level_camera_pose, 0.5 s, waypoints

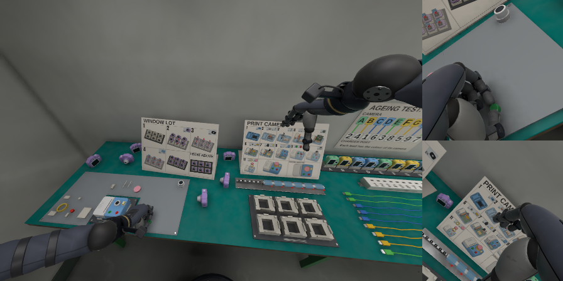R 261 270 347, 0 100 0, -11 0 99, 96, tips 15 -12 123, 21 106 124, 4 106 125, -13 107 122, -28 104 102. L -264 655 232, 12 99 -1, -9 0 -100, 2, tips 18 -33 106, 18 -58 108, 6 -44 72, -10 -41 64, -21 -39 58. Base. Camera 657, 0 65 76, 100 0 0
R565568337500600500489500599096t500500500i500500500m500500500r500500500l500500500 L434664308512599499491500400002t500500500i500500500m500500500r500500500l500500500 B500500500

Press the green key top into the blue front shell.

L434662308512599499491500400000t501490495i502509496m500500494r500500494l501499495
